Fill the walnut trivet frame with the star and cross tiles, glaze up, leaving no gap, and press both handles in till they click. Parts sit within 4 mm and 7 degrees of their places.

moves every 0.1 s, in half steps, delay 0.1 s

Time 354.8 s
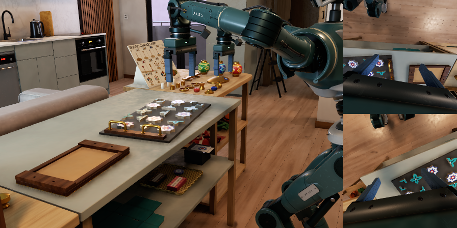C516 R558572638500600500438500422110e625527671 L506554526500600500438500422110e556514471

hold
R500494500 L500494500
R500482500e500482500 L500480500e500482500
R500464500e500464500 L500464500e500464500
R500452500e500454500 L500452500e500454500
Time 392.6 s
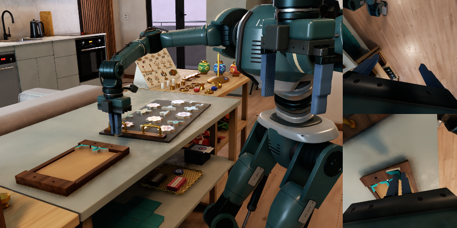C516 R450602522501600500586500449009e479531587 L547537383500600500536500407110e619497399

R491532461498488501500
R493530483499494503500
R497524495
R500512500
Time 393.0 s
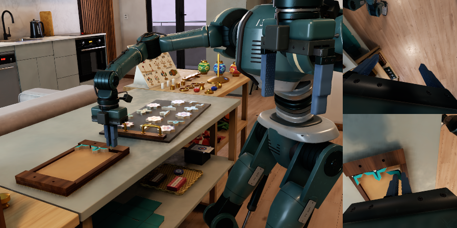C516 R449608515500600500590500456009e479534581 L547537383500600500536500407110e619497399

R500504500
hold
hold
hold
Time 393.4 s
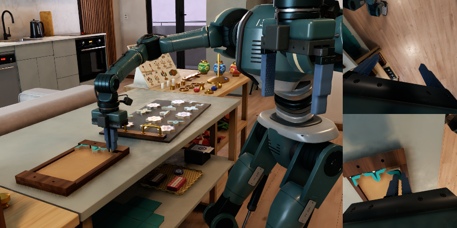C516 R449609515500600500590500456009e479535581 L547537383500600500536500407110e619497399

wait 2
R501502502499498498500
R502506503
R502510503499500498500
R501512502
R500512500
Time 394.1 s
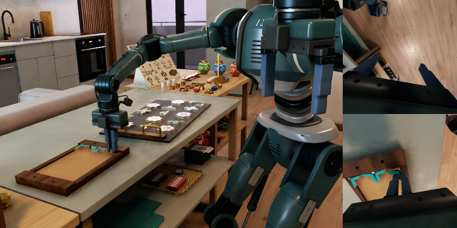C516 R449611515501600499590499456009e479536582 L547537383500600500536500407110e619497399

R500512500
R500510500
R500508500
R501506502
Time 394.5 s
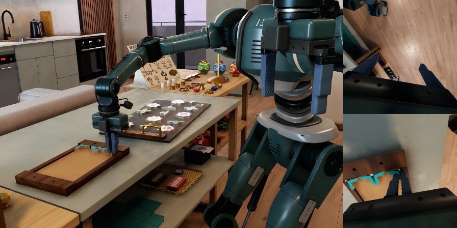C516 R449613515501600499590499456009e479537581 L547537383500600500536500407110e619497399

R503506501
hold
hold
hold
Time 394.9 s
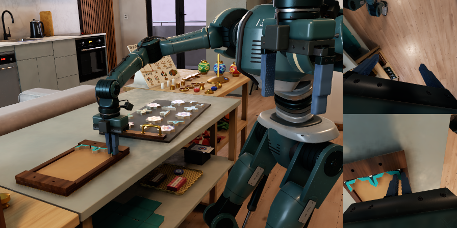C516 R449614515501600499590499456009e479537581 L547537383500600500536500407110e619497399

R500500500500500500508
hold
hold
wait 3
R500484500
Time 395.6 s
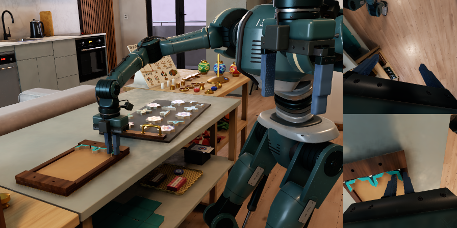C516 R449614515501600499590499456017e479537581 L547537383500600500536500407110e619497399

R503468505500498500516
R517462525500496500500
R532466548500494500500
R551470574500490500500e515470588
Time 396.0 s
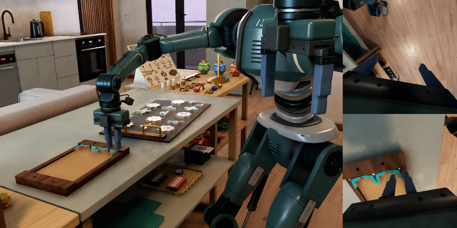C516 R452608519501600499591499458032e480533589 L547537383500600500536500407110e619497399

R566474593500488500500
R574480605502488499500
R576484608502488499500
R577488610501488497500
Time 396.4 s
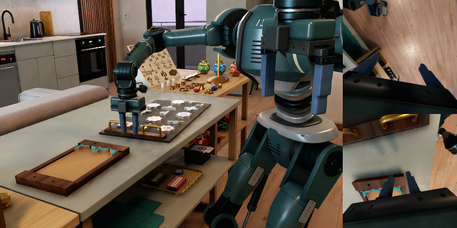C516 R465603540500600500594500466033e488529613 L547537383500600500536500407110e619497399

R578492611501486497500
R578498611502486499500
R578502611500486500500
R577506610500486500500
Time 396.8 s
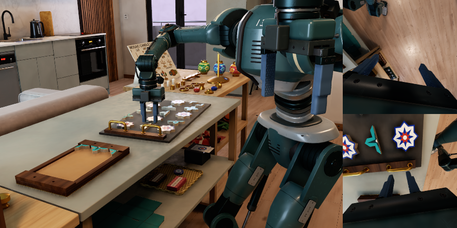C516 R482601563500600499597500476033e507527636 L547537383500600500536500407110e619497399

R575510606502488499500
R568516596502490499500
R557522582502490499500
R543528562502492499500e578490523 Le500500500
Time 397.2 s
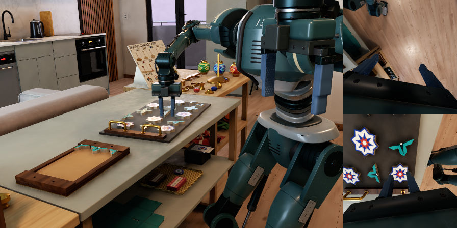C516 R497604585500600499599500484033e533524649 L547537383500600500536500407110e619497399

R530530542502494499500
R515528523
R504526509
R500516500500500500500
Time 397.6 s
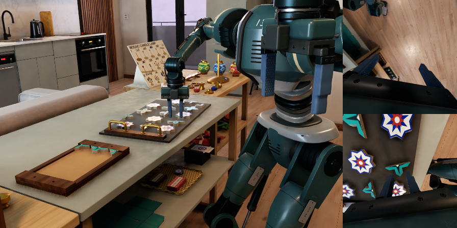C516 R502610593500600500599500488033e538523651 L547537383500600500536500407110e619497399

R500504500
hold
hold
hold
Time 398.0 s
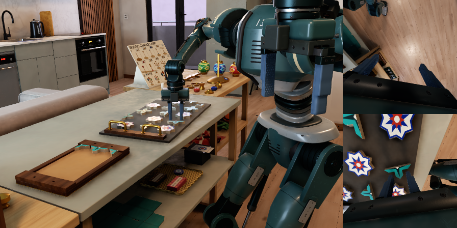C516 R502611593500600500599500488033e538523651 L547537383500600500536500407110e619497399

R497508499
R496516501
R498522501
R500522500
R500514500
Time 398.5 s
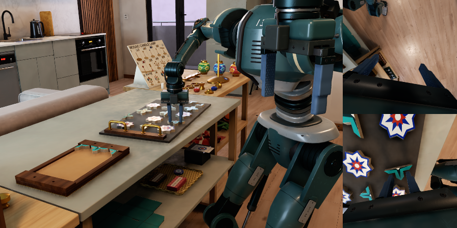C516 R502615594500600500599500488033e535523650 L547537383500600500536500407110e619497399

hold
hold
R500500500500500500482
hold
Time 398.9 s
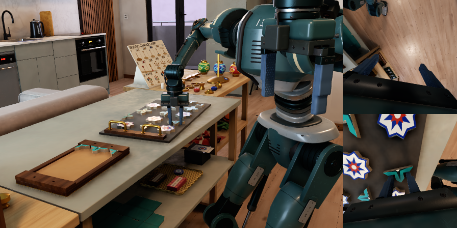C516 R502616594500600500599500488033e535524650 L547537383500600500536500407110e619497399

hold
hold
hold
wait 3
R500482500
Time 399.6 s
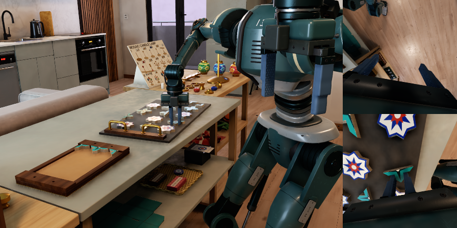C516 R502616594500600500599500488021e535524650 L547537383500600500536500407110e619497399

R496466498500498500500
R482460488500488500500
R461462478500474500500
R433464463502462499500
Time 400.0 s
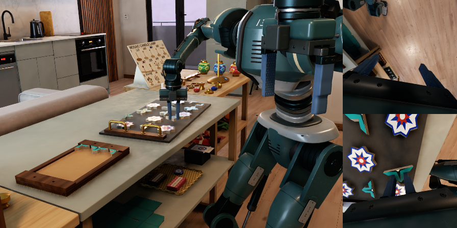C516 R498608591500600500600500498021e535523650 L547537383500600500536500407110e619497399

R409466450500452500500
R395470440500446500500
R392474437500446500500e397504448
R389478437500444500500
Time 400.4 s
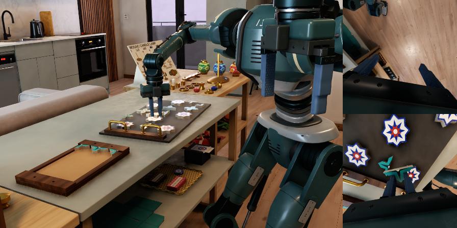C516 R477601579501600500594499535021e514526641 L547537383500600500536500407110e619497399

R386480436499444503500
R389488437498444501500
R390494438500446500500
R402508445501450502500e437504422
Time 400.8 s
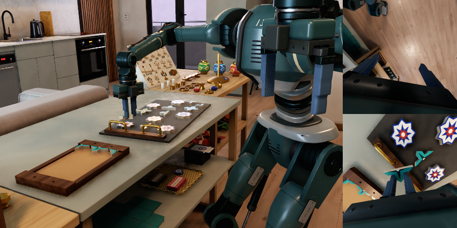C516 R452598565501600500571499570021e495526624 L547537383500600500536500407110e619497399

R416520452499456503500e451508429
R436530465499464503500e463512440
R456536476499472503500e476518456
R473534489499480503500e488516474
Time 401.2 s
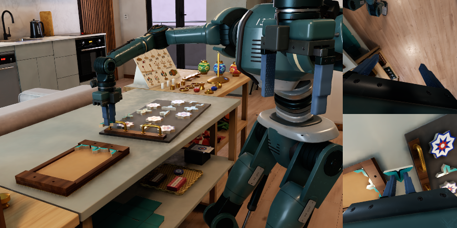C516 R438604556500600500549500587021e486529610 L547537383500600500536500407110e619497399

R489526498500488500500e493508486
R497514499500494500500e498506494
Re499502498
hold
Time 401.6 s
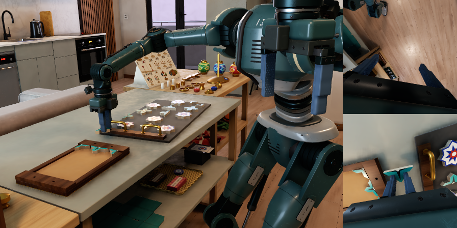C516 R436607555500600500543500590021e485530608 L547537383500600500536500407110e619497399

R501502502
hold
B505504500
B513511500
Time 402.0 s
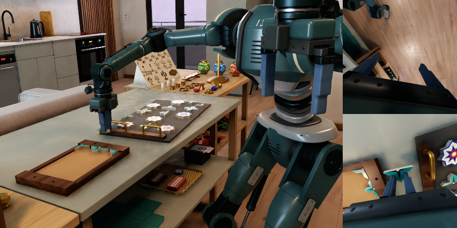C516 R436607555500600499543500590021e485530608 L547537383500600499536500407110e619497398

B523519500
B530525500
B536529500
B539532500
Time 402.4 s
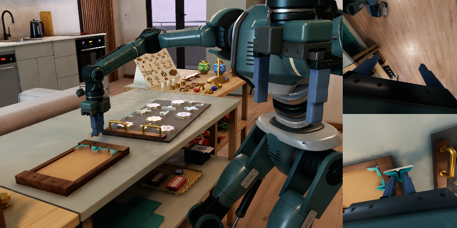C516 R429607541500600500543500590021e477530594 L539537369500600500536500407110e611497384

B540533500
B538531500
B534527501
B527522501
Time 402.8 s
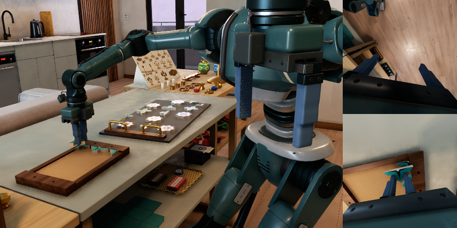C516 R418607522500600500543500590021e467530575 L528538350500600500536500407110e600497366

B519516500
B510509499
hold
hold
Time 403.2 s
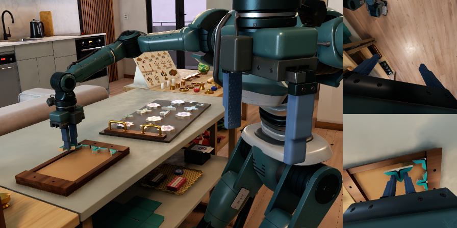C516 R414607516500600500543500590021e463530569 L525537344500600500536500407110e597497359

hold
hold
hold
hold
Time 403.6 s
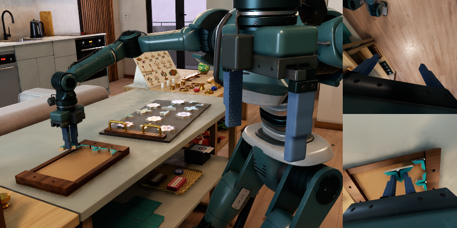C516 R415607516500600500543500590021e464530569 L525537344500600500536500407110e597497360

hold
R500508500
R500516500
R498516501
R498512501
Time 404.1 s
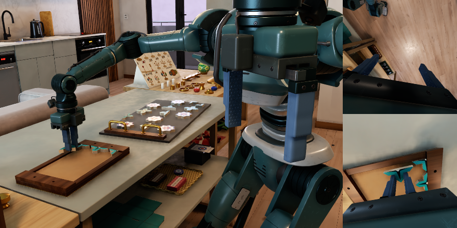C516 R414610516500600500543500590021e463531569 L525537344500600500536500407110e597497360

R500508500
hold
hold
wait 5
R498502501501500502500
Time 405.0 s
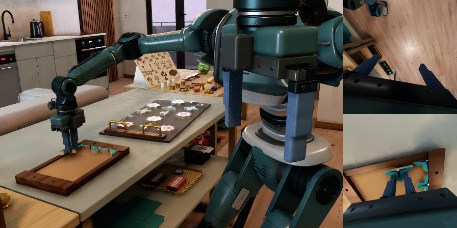C516 R414611516500600500543500590021e463532569 L525537344500600500536500407110e597497360

R497506502
R498510501
R500510500
R500510500
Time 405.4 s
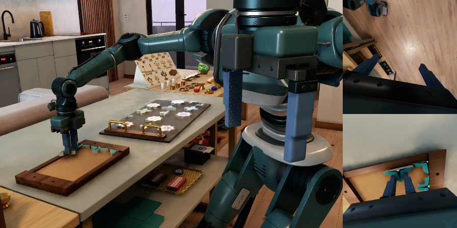C516 R414613517500600500543500590021e463532568 L525537344500600500536500407110e597497360

R500510500
R498508501
R498506501
R500504500
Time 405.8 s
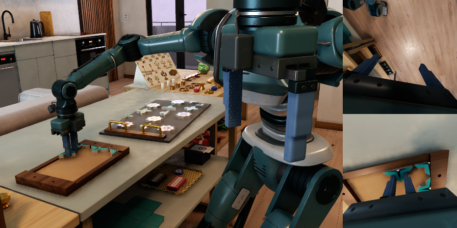C516 R414614517500600500543500590021e463533568 L525537344500600500536500407110e597497360

hold
hold
R500502500500500500510
R500500500500500500508
R500500500
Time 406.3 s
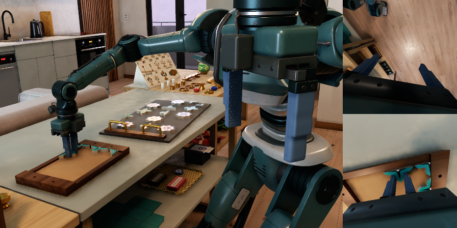C516 R414615517500600500543500590027e463533568 L525537344500600500536500407110e597497360

hold
hold
hold
R500484500
R502466503500504500534
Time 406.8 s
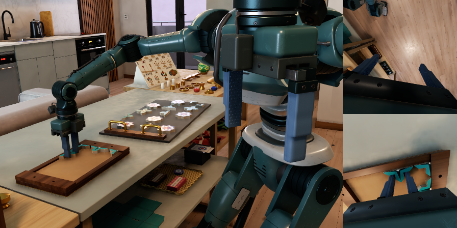C516 R414614517500600500543500590029e463533568 L525537344500600500536500407110e597497360

R510458522500514500500
R519462547500526500500
R532466577498540501500
R542472600499550498500
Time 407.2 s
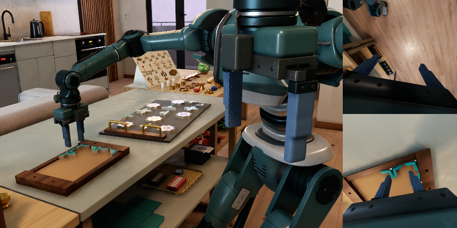C516 R418605526499600500559501580056e469529579 L525537344500600500536500407110e597497360

R549478614499556498500
R550486620500556500500
R551492622500556500500
R551496622499558498500
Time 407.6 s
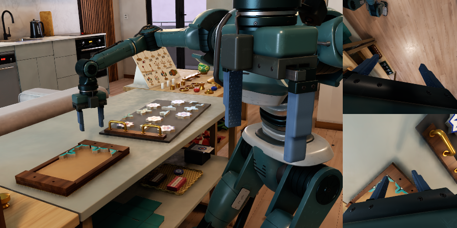C516 R428602552499600500587501549063e486527597 L525537344500600500536500407110e597497360

R551498622499558498500
R551498622501558497500
R553500621501556497500
R553502623500556500500e584492533
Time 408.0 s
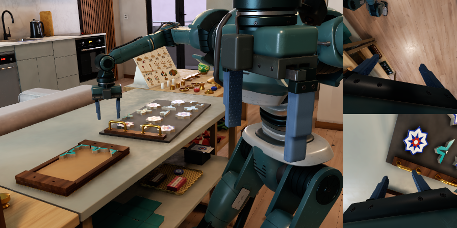C516 R439601579500600499600500507063e505524608 L525537344500600500536500407110e597497360

R553502623500556500500e583498524 Le500500500
R551504622502558499500e574500518
R550506620500558500500
R551508622500556500500
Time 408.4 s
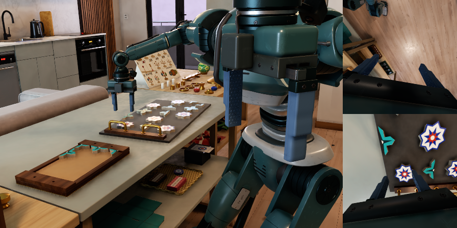C516 R450602605499600499593500464063e522524613 L525537344500600500536500407110e597497360

R551508622502556499500
R550512616502554499500
R544516603500548500500e521504503
R537518588500542500500e511508502
